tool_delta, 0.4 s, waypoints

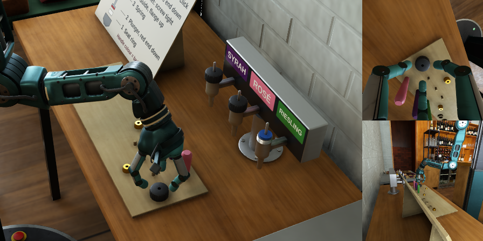R -4 946 888, -1 100 0, -81 -1 58, 54, tips 0 -36 153, 31 18 152, -30 17 152. Base. Camera 1010, 3 66 75, 100 -4 0

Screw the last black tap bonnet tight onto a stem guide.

R500500534500500500499i500500500m500500500 B500500500
